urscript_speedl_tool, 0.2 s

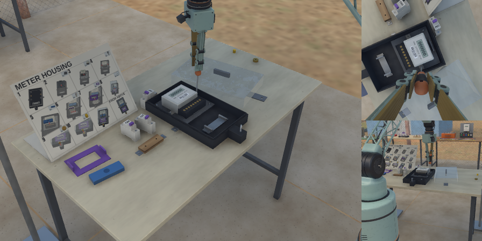R 69 777 1353, 0 100 0, -29 0 96, 31. Camera 966, 0 62 78, 100 0 0

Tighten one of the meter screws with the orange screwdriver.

speedl(in_tool([0.001, -0.004, -0.001, -0.01, 0.04, -0.90]), a=5)
rq_move(223)
